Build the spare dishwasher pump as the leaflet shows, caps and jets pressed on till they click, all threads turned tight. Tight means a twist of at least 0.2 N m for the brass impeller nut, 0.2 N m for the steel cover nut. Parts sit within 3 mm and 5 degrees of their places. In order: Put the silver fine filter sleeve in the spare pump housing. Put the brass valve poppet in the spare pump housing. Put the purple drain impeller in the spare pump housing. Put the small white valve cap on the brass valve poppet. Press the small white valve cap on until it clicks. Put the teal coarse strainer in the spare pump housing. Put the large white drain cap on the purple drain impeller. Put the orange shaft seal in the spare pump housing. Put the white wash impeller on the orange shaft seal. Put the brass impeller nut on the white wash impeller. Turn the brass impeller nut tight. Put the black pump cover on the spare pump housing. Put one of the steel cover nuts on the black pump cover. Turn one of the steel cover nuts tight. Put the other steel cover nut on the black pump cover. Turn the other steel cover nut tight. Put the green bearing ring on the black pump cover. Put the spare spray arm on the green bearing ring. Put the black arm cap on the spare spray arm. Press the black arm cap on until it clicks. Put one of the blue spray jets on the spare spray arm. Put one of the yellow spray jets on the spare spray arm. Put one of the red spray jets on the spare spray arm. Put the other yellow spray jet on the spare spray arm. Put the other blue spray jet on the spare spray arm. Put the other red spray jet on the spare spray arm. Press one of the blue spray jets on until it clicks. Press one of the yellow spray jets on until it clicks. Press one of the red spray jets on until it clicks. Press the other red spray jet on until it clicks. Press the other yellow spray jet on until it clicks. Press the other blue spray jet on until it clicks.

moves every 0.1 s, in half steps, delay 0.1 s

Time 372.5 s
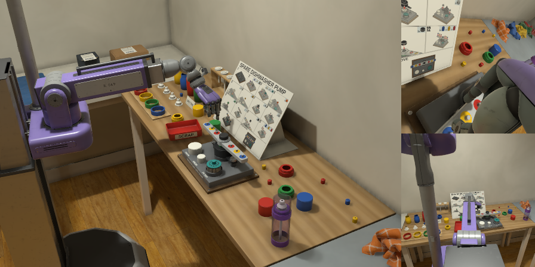C530 R500715659501600499575499434012t515526622i515569623m506536586r491531579l482532570e452667672

R463512623502508500500
R461512623502508502500
R461512627502506502500
R463514625502506500500
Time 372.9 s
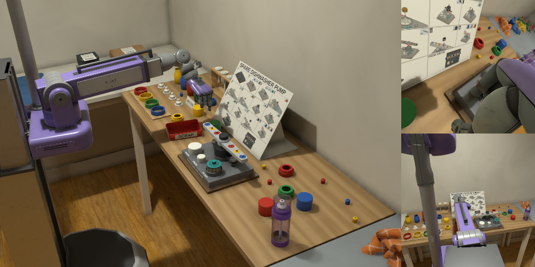C530 R493717685500600499571499430012t515525622i515569623m506536586r491531579l482532570e447669694

R463514625502506500500t500501500i500499500
R463514623502506502500
R463514623502506502500
R463516623502506500500
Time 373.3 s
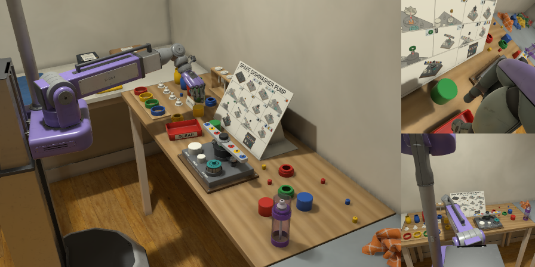C530 R485720711501600499568499427011t515526622i515569623m506536586r491531579l482532570e443671716

R463516625502506500500
R463516623502506502500
R464516621502506502500
R464516621502506500500
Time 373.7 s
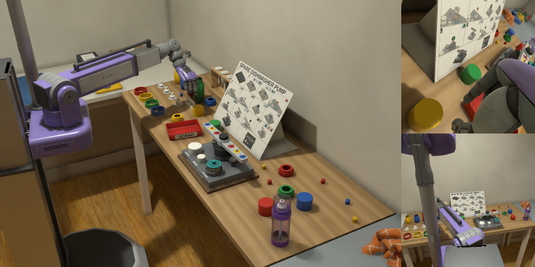C530 R478724736500600499565499424011t515526622i515569623m506536586r491531579l482532570e439674740

R461516623502506500500
R461518623502506500500
R463518623502506502500
R464520621502506502500
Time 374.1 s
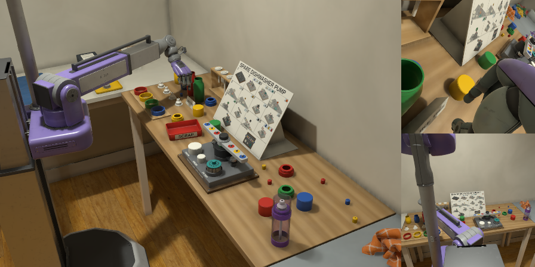C530 R470728762501600499561499421011t515526622i515569623m506536586r491531579l482532570e435677764

R465526617502506500500
R468542602502506500500
R475554580
R486554548502502500500
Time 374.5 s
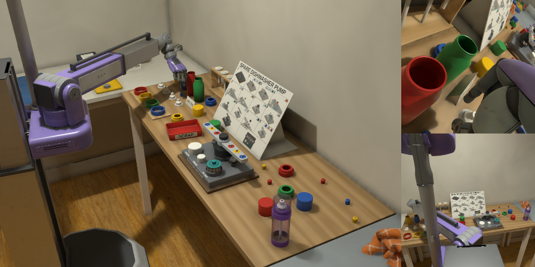C530 R463735785500600499557499418011t515526622i515569623m506536586r491531579l482532570e432684785

R494546517
R500524498
R499508496
hold
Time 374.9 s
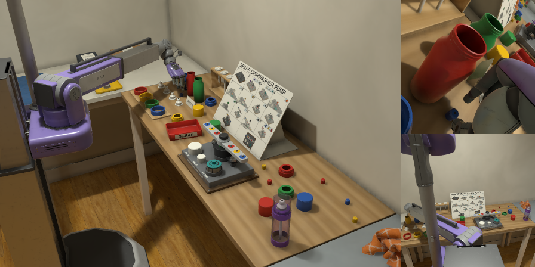C530 R462743789500600500557500418011t515526622i515569623m506536586r491531579l482532570e431690788

hold
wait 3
R501496496
hold
hold
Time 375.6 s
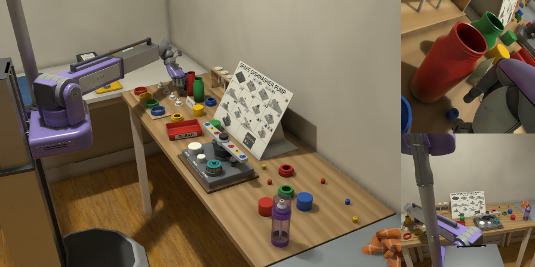C530 R462743789500600500557500418011t515526622i515569623m506536586r491531579l482532570e431690787

R500498498
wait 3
R498500498
R498514498
R498528500t500502500i500497500
R500534500t500505500i501494499
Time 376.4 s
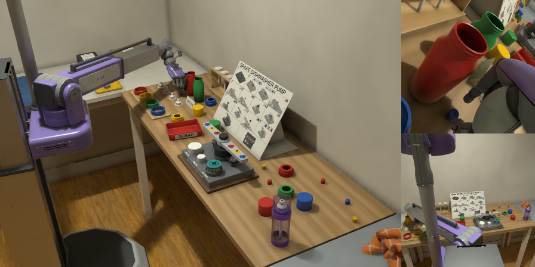C530 R462745789500600500557500418010t515526622i515568623m506536586r491531579l482532570e431693787

R500528500
R500516498t499505500
Rt499504500i499501500
R498498498t500504500i499503501
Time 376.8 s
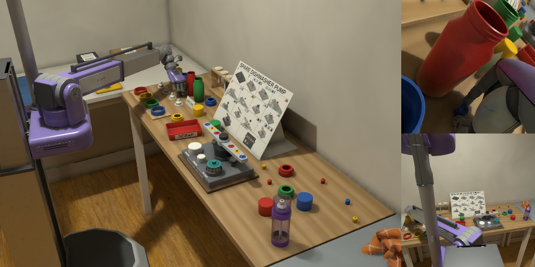C530 R462750789500600500557500418002t515532622i516563622m506536586r491531579l482532570e431696788

R498498498t500505500
Ri500500501
Rt500505500i500497500
Rt500502500i501495499
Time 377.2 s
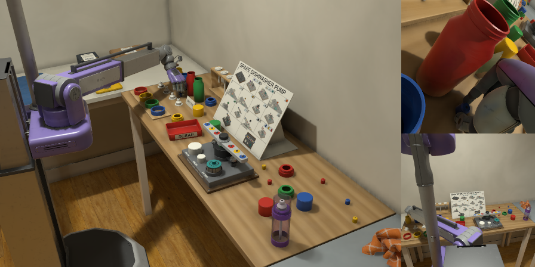C530 R462750789500600500557500418000t515536622i515566623m506536586r491531579l482532570e431696788

Rt501504498r500500499
Rt501508496i501492498m500499497r500499496l501500497
Rt501512495i501490498m500498496l502499496
Rm500498496r500499496
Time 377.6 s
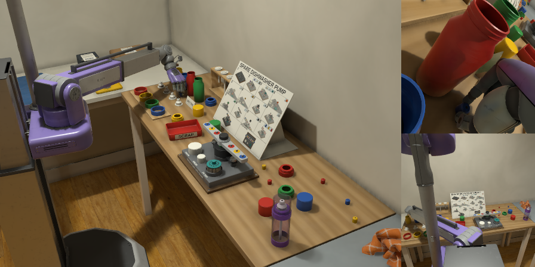C530 R462750789500600500557500418000t515537622i516564622m506535585r491531577l482532569e431696788

Rm500498496r500499496l502499496
Rt502510496m500498496r500499496l501499496
R500484498m500499496r500499496l501499496
R500458498m500499496r500499496l501499496
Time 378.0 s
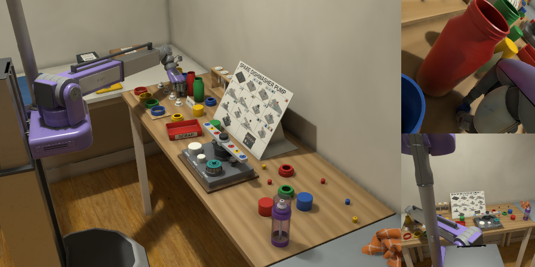C530 R462750789500600500557500418000t515538621i516564622m506533581r492529573l483531563e431696788

R498434498500496500500i501490498m500499496r500499496l501500497
R496422499500488500500m500499496r500499496l500500497
R489418506500476500500m501499496r500499496
R474418517500464500500m501499496r500499496l500501498
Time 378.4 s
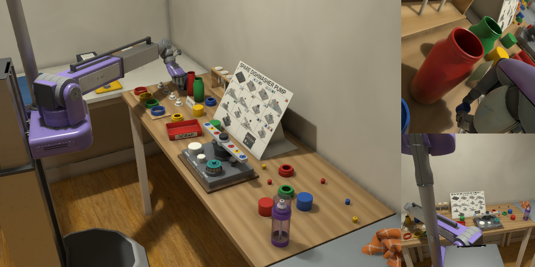C530 R462737789500600500562500421000t515538621i516563622m506532576r492528569l484530559e429683786

R457426530500456500500
R445438539500452500500m500500497r500500497l500501499
R437444546500452500500
R435450545500452500500
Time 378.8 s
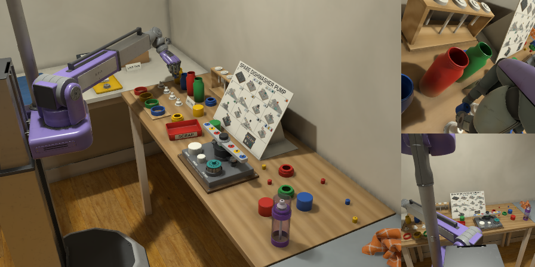C530 R453723796500600499583500444000t515537621i516563622m507532572r492528566l483531557e416672786

R435450547502452500500m500501498r500501498
R437450546502452500500
R437450546502452500500
R435450545500452500500
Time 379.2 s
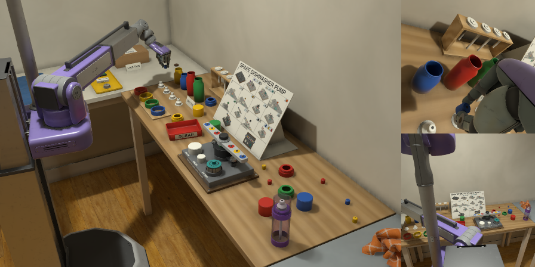C530 R440713806500600500597500475000t515537621i516563622m507533570r492528565l483531556e402663786

R442454541500458500500
R452462535502466500500
R469476520502478500500
R486488509
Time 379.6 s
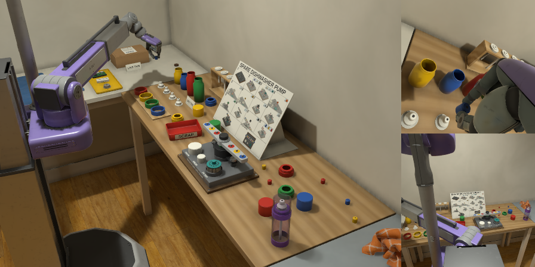C530 R429705815500600499600500503000t515537621i516563622m507533570r492528565l483531556e394657786

hold
R500498498502500500500
R501498496
hold
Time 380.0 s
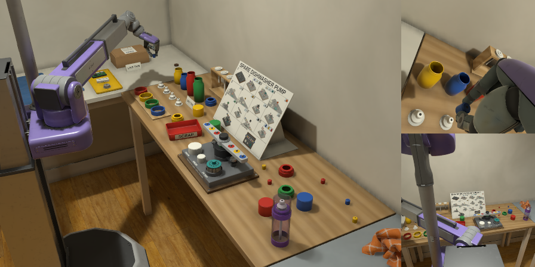C530 R428704816500600500600500505000t515537621i516563622m507533570r492528565l483531556e393657786

Rt503511496r500500498
hold
B500499500
B501495500
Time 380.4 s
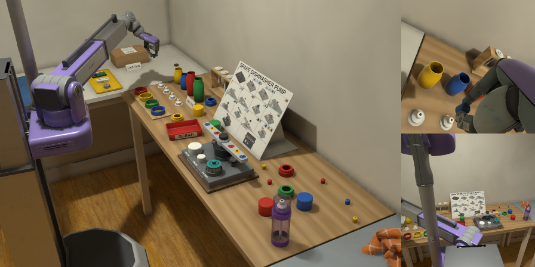C530 R428704815500600500600500505000t516537621i516563622m507533570r492528564l483531556e393657786

B501489500
B502482500
B502476500
B503470500
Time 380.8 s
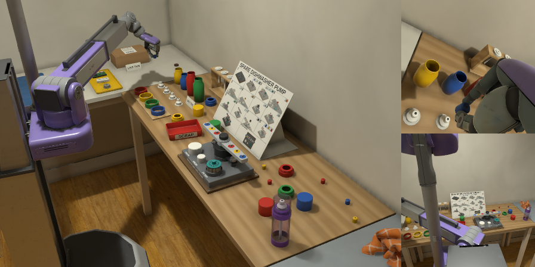C530 R430704810500600500600500505000t516537621i516563622m507533570r492528564l483531556e396656779

B504465500
B504459500
B505454500
B505448499
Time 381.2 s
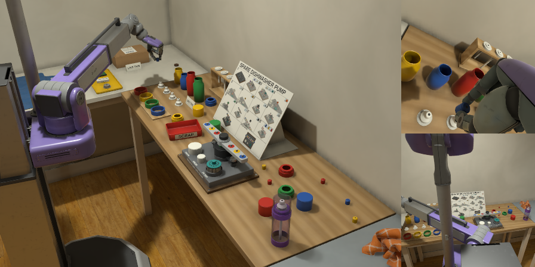C530 R436704796500600500600500505000t516537621i516563622m507533570r492528564l483531556e402657764

B506444499
B506441500
B506438500
B506433500
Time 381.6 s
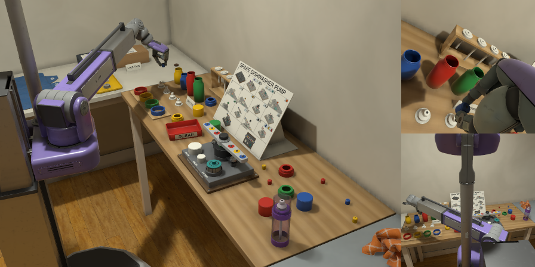C530 R445704774500600500600500505000t516537621i516563622m507533570r492528564l483531556e411657741

B507430500
B508427500
B508426499
B507424500
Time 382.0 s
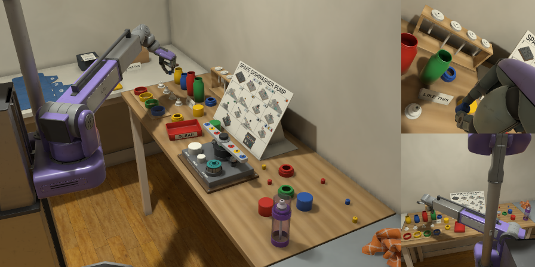C530 R456704746500600500600500505000t516537621i516563622m507533570r492528564l483531556e423657713

B507424500
B507424500
B508424499
B508425500
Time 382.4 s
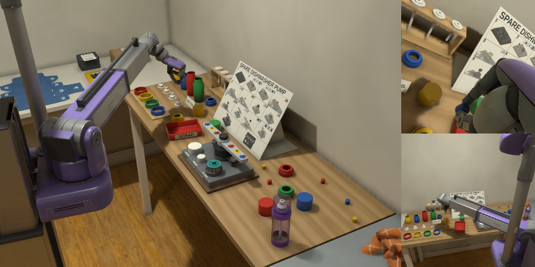C530 R467704716500600500600500505000t516537621i516563622m507533570r492528564l483531556e434657683

B508424500
B507427500
B507428499
Rt501510497 B507432499
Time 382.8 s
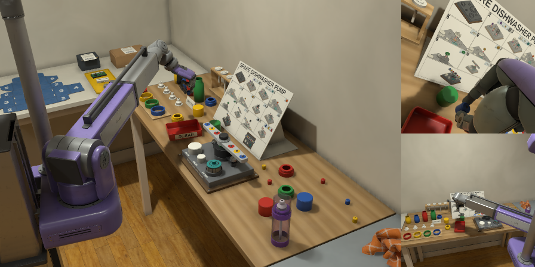C530 R479704687500600500600500505000t516537621i516563622m507533570r492528564l483531556e445657654

B507434500
B506439500
B505442500
B505446500
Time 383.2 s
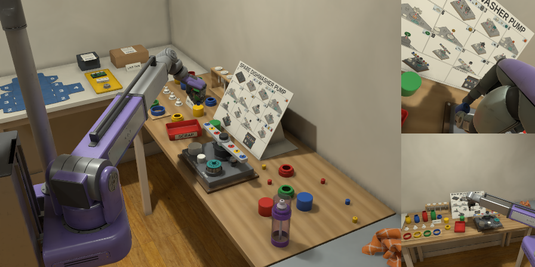C530 R489704662500600500600500505000t515537622i516563622m507533570r492528564l483531556e455657630

B505451500
B505456500
B504462500
B503467500
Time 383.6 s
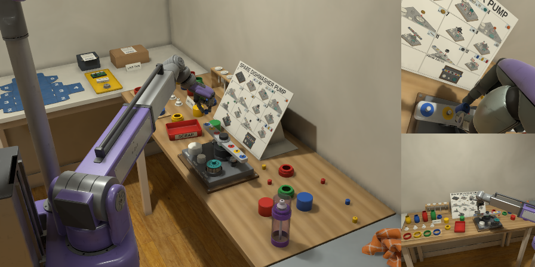C530 R496704643500600500600500505000t515537622i516563622m507533570r492528564l483531556e462657612

B503472500
B502478500
B502485500
B501491499
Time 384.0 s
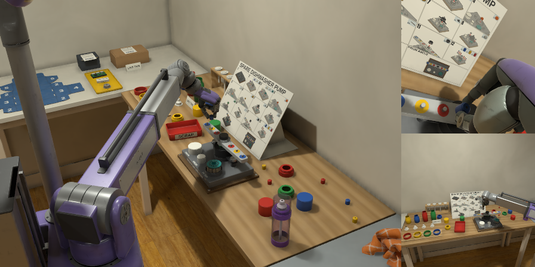C530 R500704633500600500600500505000t515537622i516563622m507533570r492528564l483531556e466657603

hold
hold
hold
hold
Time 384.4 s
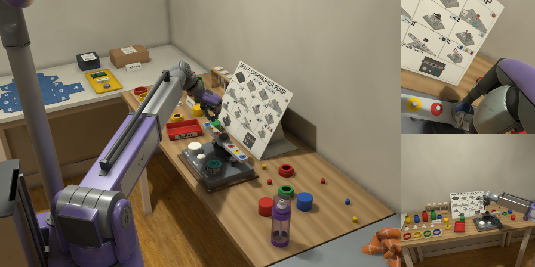C530 R501704632500600500600500504000t515537622i516563622m507533570r492528564l483531556e466657602

R497504516500492500500
R490514537500484500500
R485524562500474500500
R481528574500468500500
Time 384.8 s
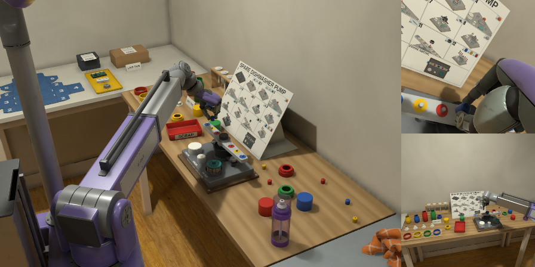C530 R500706637500600500599500512000t515537622i516563622m507533570r492528564l483531556e466659606

R479534579502466500500
R481536574502468500500
R487534552502476500500
R492530529502484500500
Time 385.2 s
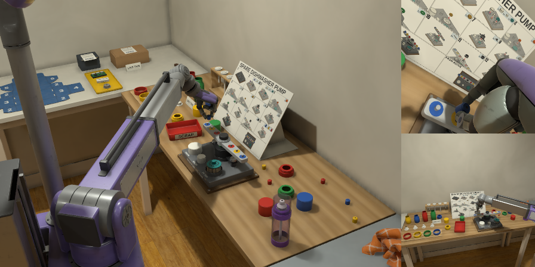C530 R496713652500600500594500534000t515537622i516563622m507533570r492528564l483531556e465665615

R496518509
hold
hold
R500498498
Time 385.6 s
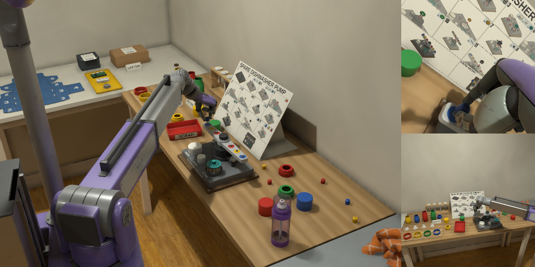C530 R495717655500600500593500538000t515537622i516563622m507533570r492528564l483531556e465667616

hold
R498500498
R496504497
R496506497
R498506498
R500504498
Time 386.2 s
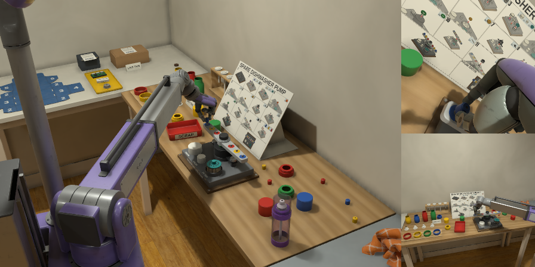C530 R495718655500600500593500538000t515537622i516563622m507533570r492528564l483531556e464669616

R500504498
R501504496
R501504496
R500504498
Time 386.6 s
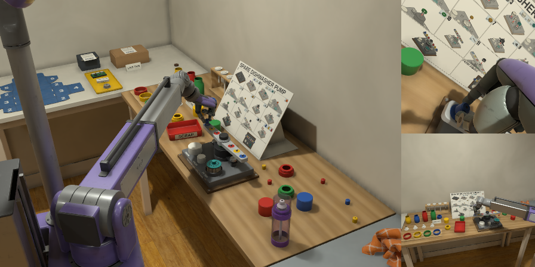C530 R495720655500600500593500538000t515537622i516563622m507533570r492528564l483531556e465670615

R500504498
hold
hold
hold
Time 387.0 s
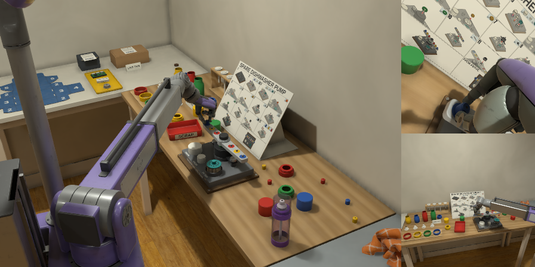C530 R495720655500600500593500538000t515537622i516563622m507533570r492528564l483531556e465671616

Rt501505498i500495499r500500499
Rt500499500i500499500r499500500
Ri500501500r499500500
Rr500500499
Rt500500499i500501500r500500499
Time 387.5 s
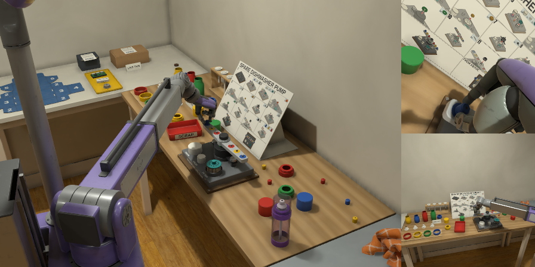C530 R495720655500600500593500538000t515535622i516564623m507533570r492528564l483531557e465670616

Rt500499500i500501500
Rt500495500i499505501m500500501r500500501
Rt500492500i499506500m500502505r500501505l500500502
Ri499504500m499501510r500501505l499501507
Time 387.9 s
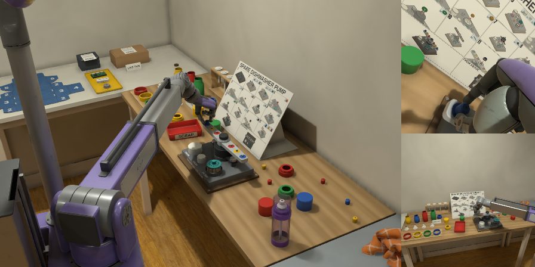C530 R495720655500600500593500538004t515531622i515568623m507533572r492528566l483531557e465670616

Ri500501500m499502512r499503507l500500507
Ri500498500r499502509l500500510
R505488495500502498500t500499500i500499500m500501503r500501503l500500506
R513468486500504498500m500501503r500501503l500501505
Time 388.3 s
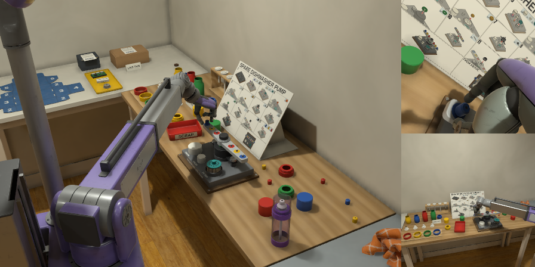C530 R495720654500600500593499538009t515527622i515568623m506535583r491531575l482531567e465670615

R537460469500510500500m500501503r500500502
R568470447500520500500l500501502
R593486427500528500500m500501502l500501502
R603496419500530500500
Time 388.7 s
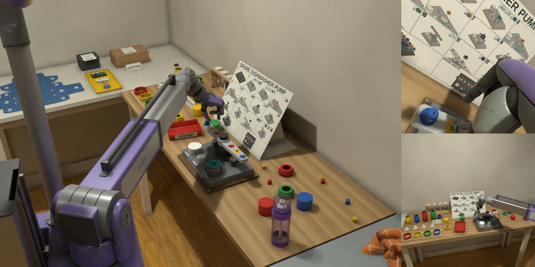C530 R508714645501600501597499526010t515527622i515568623m506536586r491531578l482532569e474665610

R607502416500530500500
R607504418500532500500
R607508418498532500500
R603510417498532500500
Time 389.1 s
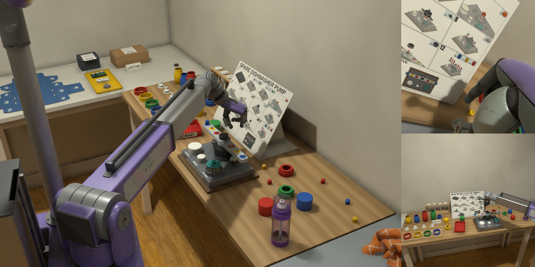C530 R529716628500600501600500504010t515527622i515568623m506536586r491531578l482532570e491666600

R600528421498532500500
R588556431500530500500
R566584448500528500500
R537600469500526500500
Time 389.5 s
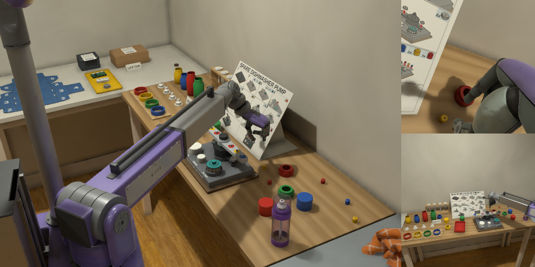C530 R548726614499600501598501482010t515527622i515568623m506536586r491531578l482532570e507675593

R515594487498520498500
R503574495
R498544498
R498516498500500500500
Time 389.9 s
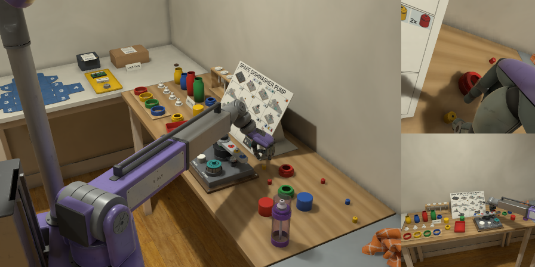C530 R550742613500600500596500474010t515527622i515568623m506536586r491531578l482532570e508689595

R498502498
hold
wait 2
R498502498500510500500
R498508498500522500500
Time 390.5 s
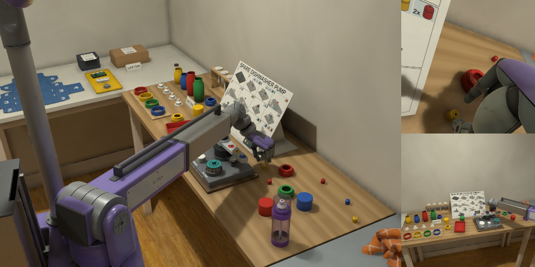C530 R549743613500600500596500473010t515527622i515568623m506536586r491531578l482532570e508690596

R496514499500526500500
R496518499500522500500t500501500i500497500
R498524498t500505500i501494499
R498526498500504500500i501494499
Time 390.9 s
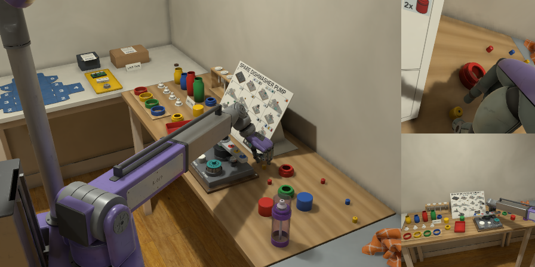C530 R549747613500600500591500458009t515527622i515567623m506536586r491531578l482532570e509694600

R498518498t500504500
Rt500504500i500501500
Rt500504500
R500498498t500504500i499503500
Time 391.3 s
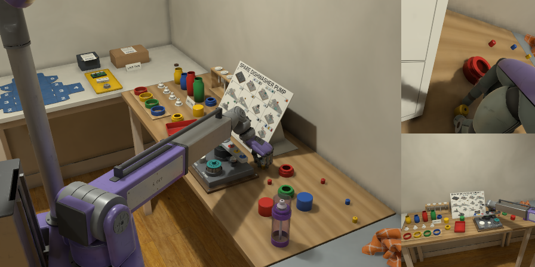C530 R549750613500600500591500458002t515533622i516563622m506536586r491531578l482532570e509696600

Rt500504500
Rt500504500i500503501
Rt500504500i500507501
Rt500504500
